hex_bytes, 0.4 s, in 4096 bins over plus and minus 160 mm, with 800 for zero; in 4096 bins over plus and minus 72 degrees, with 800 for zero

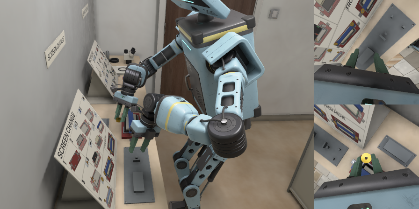R -143 650 1040, -25 90 -36, -81 1 58, 27. L -42 630 788, -30 95 -9, 81 30 51, 44. Base. Camera 1518, 3 48 88, 100 -6 0

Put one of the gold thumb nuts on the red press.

64859186F8257F97AFCA980080080080080080098D800800800
